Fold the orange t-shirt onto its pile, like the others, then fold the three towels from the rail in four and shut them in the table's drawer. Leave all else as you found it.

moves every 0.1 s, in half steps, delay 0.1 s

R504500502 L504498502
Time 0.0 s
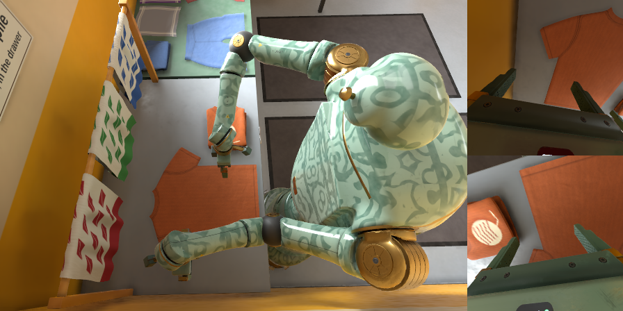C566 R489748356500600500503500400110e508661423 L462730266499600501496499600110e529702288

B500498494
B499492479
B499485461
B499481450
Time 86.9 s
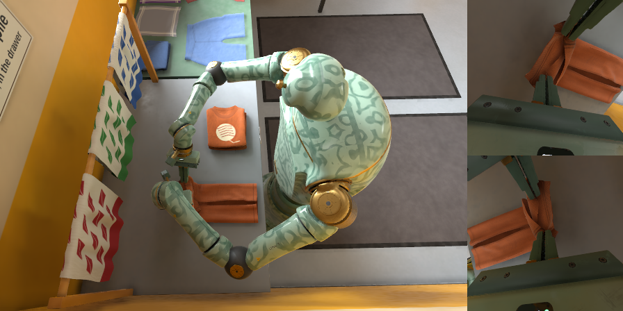C566 R455748336493584446401500514003e491705428 L454747313498599512599500514003e513714258

B435494513
B438502503
B443505498
B452508497
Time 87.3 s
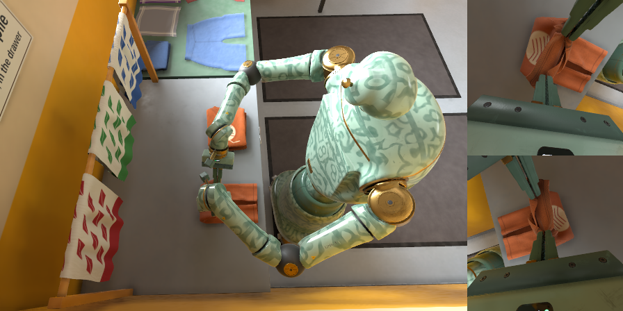C566 R485748337493584446401499511003e517706430 L484747314496599512599501517003e542714264

B462509499
B473508499
B485505499
hold
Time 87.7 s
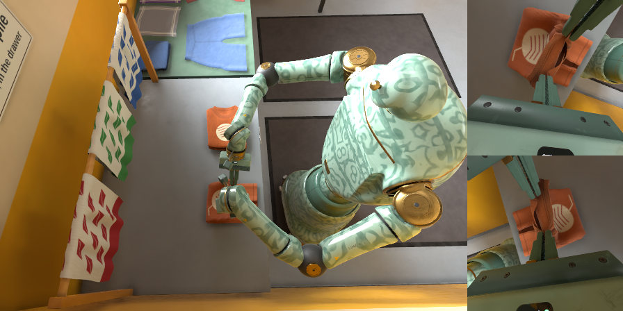C566 R498748334493585447401499511003e530706429 L497747312496599513599501517003e554715264

hold
hold
hold
hold
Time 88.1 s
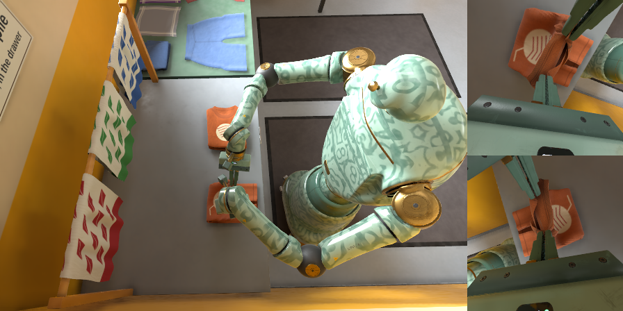C566 R497749334494585447401500511003e529706429 L496748311497599513599501517003e554715264

hold
hold
hold
hold
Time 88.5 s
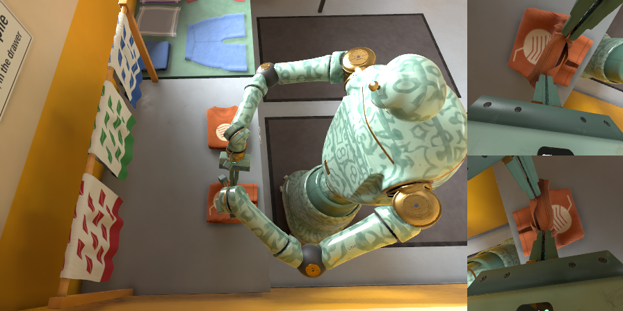C566 R497749334494585447401500511003e529706429 L496748311497599514599501517003e554715264

hold
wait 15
R500502500 L500502500
R497502497 L497502497 B499499500
R494502493 L493502495 B497498500
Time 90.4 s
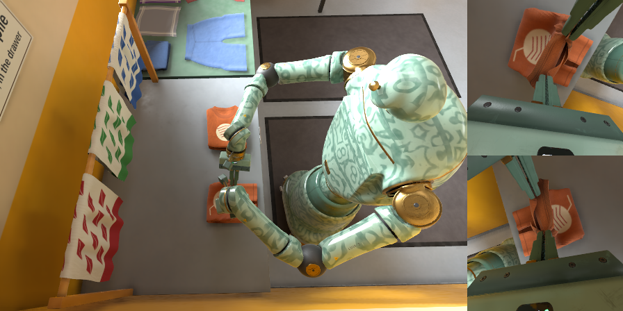C566 R496749333494585447401500511003e529706428 L496748311497599514599500517003e554715264

R492500492 L492500492 B494497500
R489500491 L489500491 B492496500
R486500487 L486500487 B491494500
R482500486 L480502485 B490493500
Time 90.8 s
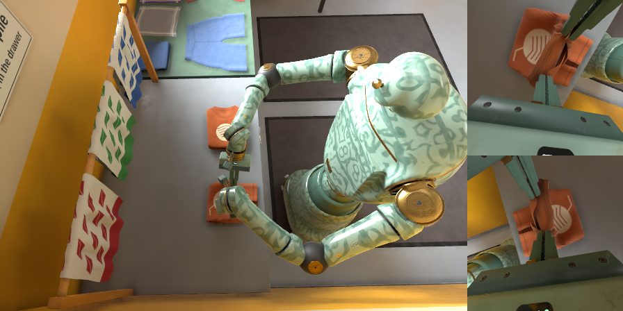C566 R496749333494585447401500511003e532705427 L496748311497599514599500517003e556714267

R479500484 L479502484 B488493500
R479500482 L479500482 B487493500
R480500480 L480500480 B487492500
R478502481 L478502481 B487492500
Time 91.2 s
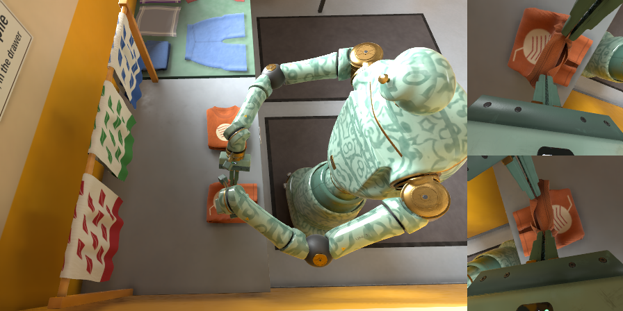C566 R497749334494585447401500511003e535704425 L496748311497599514599500517003e560712272

R476502481 L475502482 B487492500
R478502481 L478500481 B487492500
R479500482 L480500480 B488492500
R482500486 L481502483 B489493500
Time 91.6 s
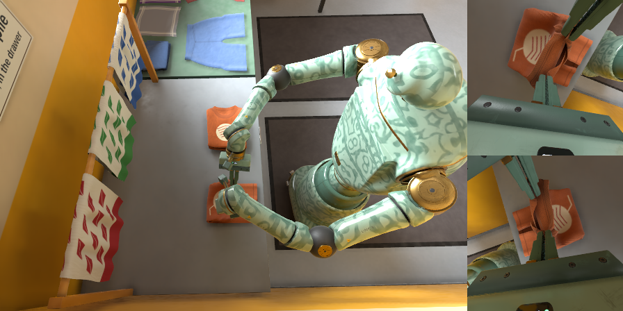C566 R497749334494585447401500511003e540703423 L496748311497599514599500517003e563710278

R484502486 L482502486 B490494500
R486502487 L485502489 B492495500
R490500489 L491500492 B494496500
R492502494 L492502494 B495497500
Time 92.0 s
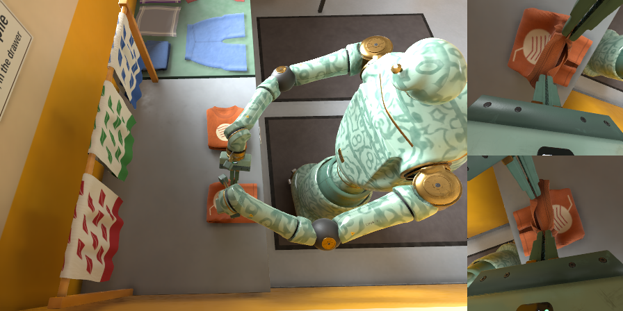C566 R497749334494585447401500511003e543702421 L496748311497599514599501517003e565708282

hold
R498500499
L501502498
R500502500
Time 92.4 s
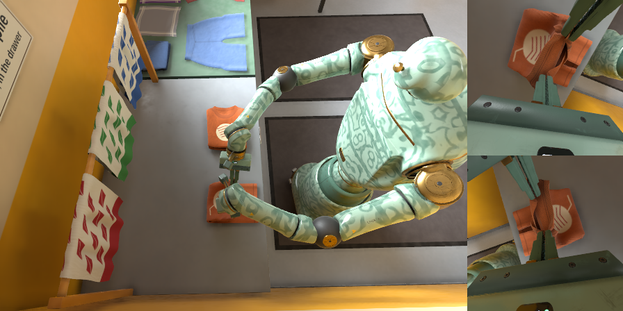C566 R496749334494585447401500511003e544702420 L496748311497599514599501517003e565708283

hold
hold
hold
hold
R506504501500500504500 L506506501500502504500
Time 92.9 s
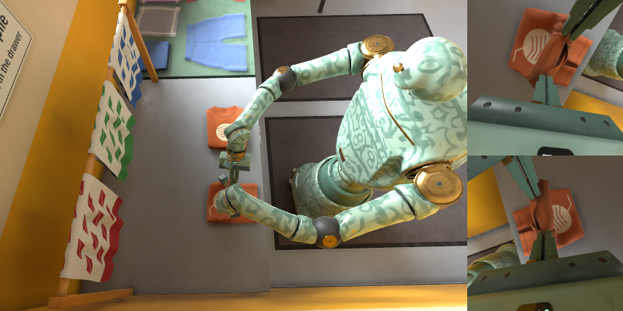C566 R496749334494585447401500511003e544702420 L496748311497599514599501517003e565708283

R511506500500498509500 L511508500500502509500
R515510500501498513500 L515512500501502513500
R517512501503498514500 L518514499501504513500
R519514502502498516500 L520516500502504516500
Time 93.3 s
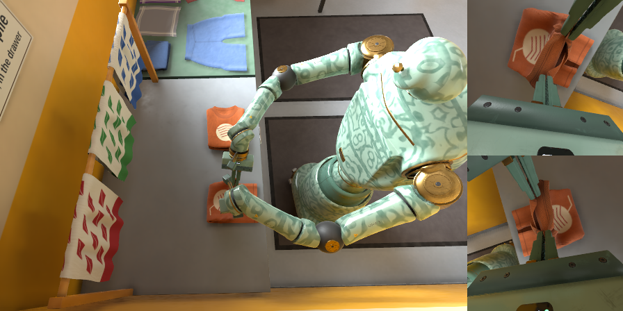C566 R499750334488584448401492510003e544704424 L498750311490599514598508516003e570714277

R519516502501498518500 L520518500503504519500
R519520502503498519500 L522522501502504520500
R520522500504496521500 L522524501500504520500
R522526501504496521500 L520526500500504520500
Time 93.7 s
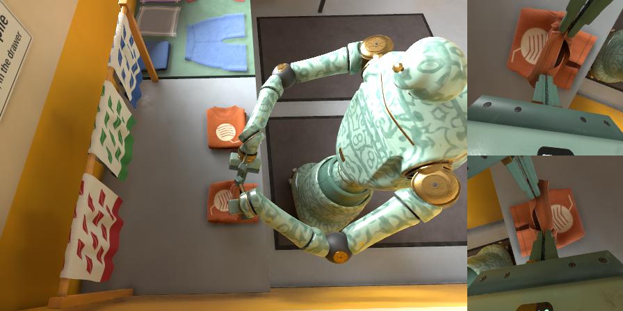C566 R503754334478583449403479508003e545706428 L503754311477596515597522513003e579722271

R522526501502496520500 L520528500500504520500
R519528502502498520500 L520528500499504522500
R517530501504498521500 L519530502499504522500
R517530501504498521500 L516530503497504521500
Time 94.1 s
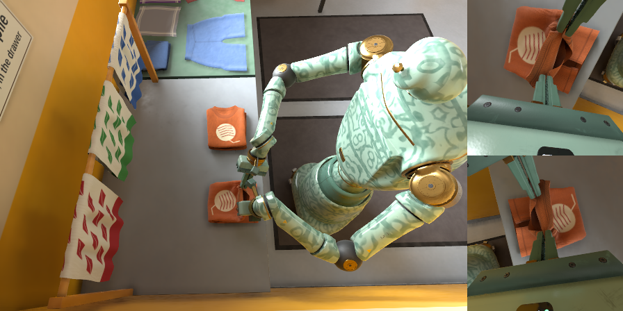C566 R507759334466580450407464505003e546710431 L507759311462591516593536510003e589729267

R515530500503498519500 L515528500498504519500
R513530501502498516500 L513528499499504517500
R512526499502498516500 L512528499497502516500
R513524495503498514500e487470490 L511524500498502514500
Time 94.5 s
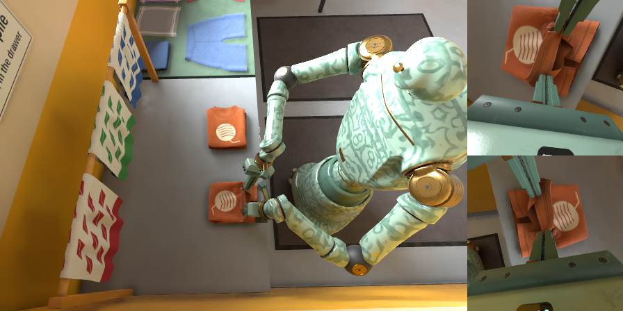C566 R510766334455575451413450502003e549715431 L510766311450585516586550507003e597734264

R509522500501500512500e469428482 L508520501500502511500
R502516505502500505500e475438487 L504512500499500506500
R499508506
hold
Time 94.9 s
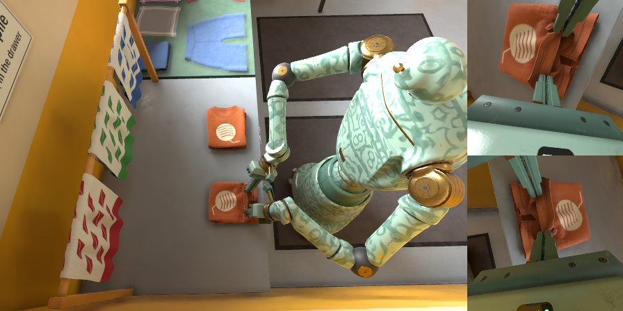C566 R511769334452573451416445501003e544705429 L511768311445582516584555506003e601735264

hold
hold
hold
R498502499 L500504500
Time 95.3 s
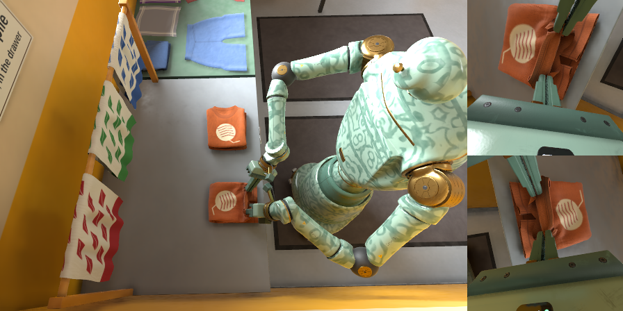C566 R511769334452573451416446501003e544705429 L511768311445582516584554506003e601735264

hold
hold
hold
R500502500 L500502500
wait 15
R503500503 L503502499
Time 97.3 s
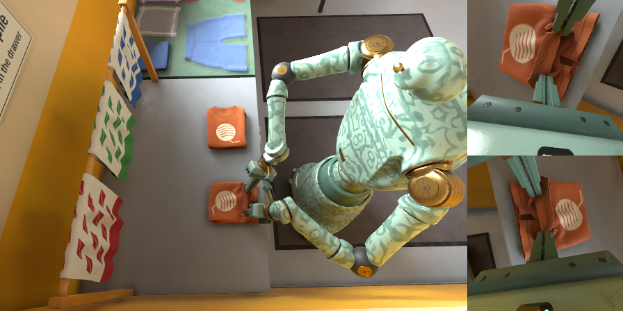C566 R511769334452573451416446501003e544705428 L511768311445582516584554506003e601735264

R505500504500500500510 L505502498500500500510
R505502504500500500505e496486500 L505502498500500500506
R504502502e495484498
R504500500500500500507 L502500501500500500508
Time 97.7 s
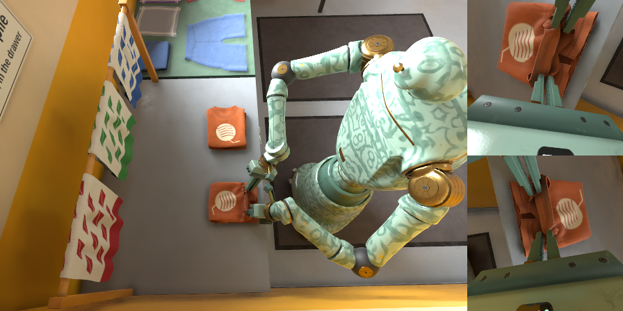C566 R511768335452573451416446501007e544704429 L512768311445582516584554506007e602735263

R504500502500500500515 L502498501500500500515
R502498501 L503498499
R504498502e495484498 L504498500
R508496501e492470494 L509498500
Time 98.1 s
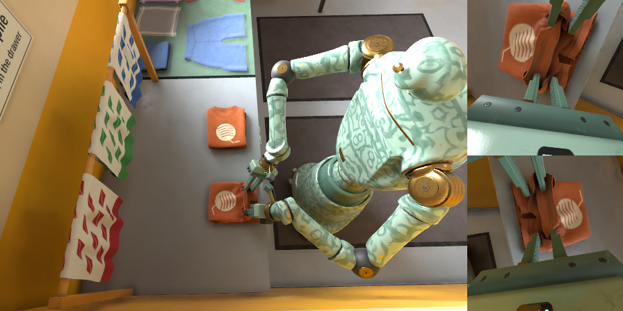C566 R512768335452573451416446501022e544703429 L512768311445582516584554506022e602735263

R515496500e488454488 L513498499
R523492497e485422469 L518496499
R522492505e485400459 L520494498
R517492512503500499500e492420473 L520490498
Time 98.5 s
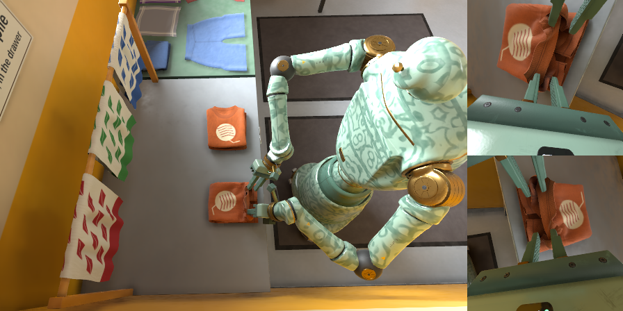C566 R516766335452573451416445501022e541688423 L516766310445582516584555506022e604735261

R515492511502500495500e497456492 L520492500500500496500
R513486506501502487500 L515486500499502487500
R513484506504502482500 L512484499500502480500
R510480502505502478500 L510480498501500478500
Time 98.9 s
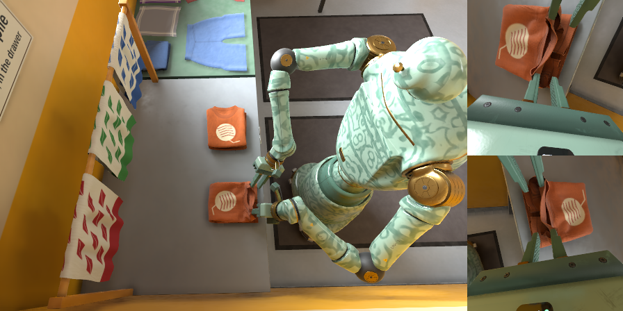C566 R519763337457577453412452501022e540681422 L519763310452586516588547505022e602732260

R510476502503500477500 L511476500501500478500
R510472502503500477500 L509472500501500478500
R507472503504502480500 L507472499501500478500
R504484502503502488500 L504482500
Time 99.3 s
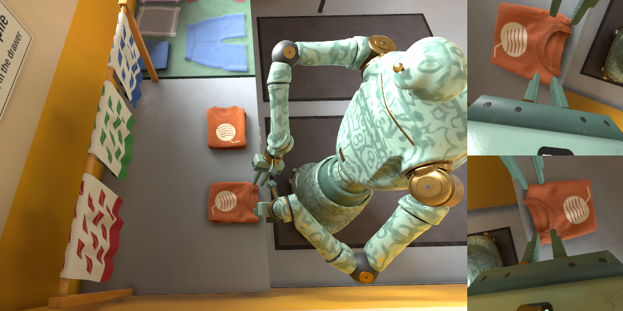C566 R520757337470584456406467501022e541672422 L521757310467593516594533506022e595727259

R503496499500500496500 L502496501500500496500
hold
hold
hold
hold
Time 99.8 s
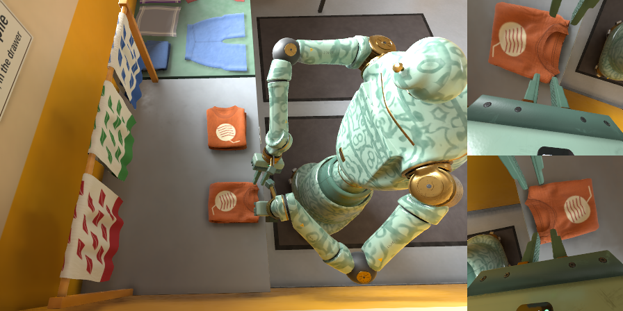C566 R521756337472585455405469501022e541672422 L521756310469594516595531506022e594726259

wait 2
R502500510504498502500
R504498517505494502500 L500502500499500497503
R504496521507492505500 L501502503
R504496526508492506500e504470506
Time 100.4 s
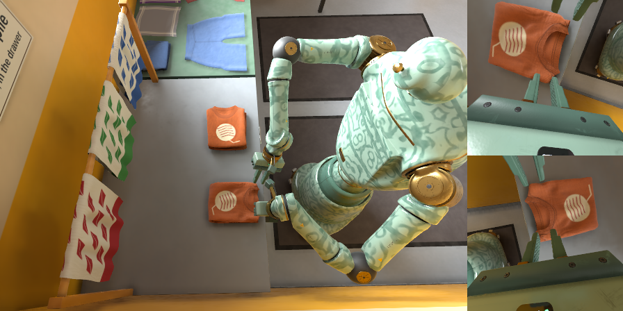C566 R521756340472586457405468497022e541670424 L521756310470594516595530505025e593726260

R505496528511492505500e505464502 L501502503499500497500
R505494528511492505500 L500502504497500497503
R505494533510490507500 L499502506497500497500
R504494535510490507500 L499500506497500497500
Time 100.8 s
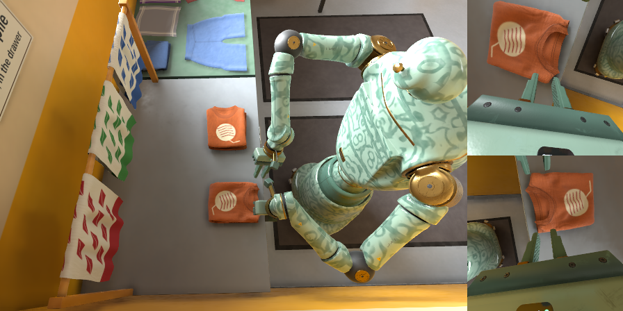C566 R522754346471588462407464489022e542664425 L521757311471595515596528505028e591725261

R505494537512490507500 L499500506
R505494537515488506500 L499502506497500497504
R505492539515488506500e507472518 L499502506497500497500
R504492541514488508500e505482524 L499502506497500497500
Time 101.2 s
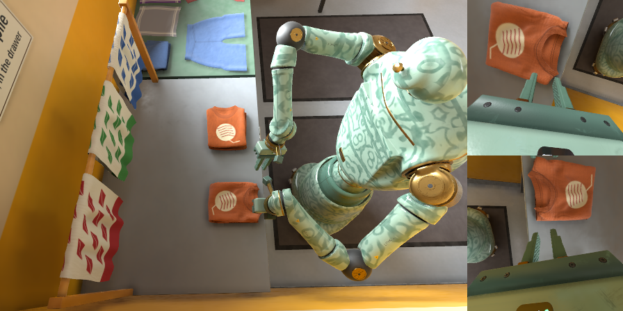C566 R523752354469589467411461478022e543658429 L521756312474596513596526505032e589725262

R506492542514488508500e507480523 L500502509497500497500
R506490542514486508500e508480521 L500502511497500497504
R506490542516482509500e508484527 L500502511497500497500
R506490542518476510500e507488534 L499502508495500496503
